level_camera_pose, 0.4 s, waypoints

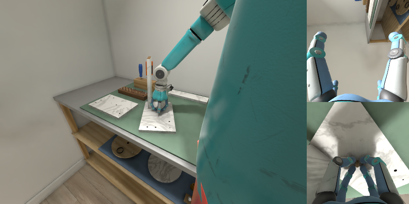R 30 360 543, -5 100 4, -4 4 -100, 20, tips 0 -17 123, 16 0 123, 0 16 123, -17 0 123. L -420 219 -40, -15 1 99, 67 74 10, 126, tips 0 86 115, 86 0 115, 0 -86 115, -86 0 115. Base. Head -59 30. Camera 401, 0 50 87, 100 0 0
R508590386495600504496504400020t500500500i500500500m500500500r500500500 L395555240485501599567574510126t500500500i500500500m500500500r500500500 B500500500 E500500

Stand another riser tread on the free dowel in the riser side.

R507584385495600504496504400019i500500499 Lr501500500 E501500
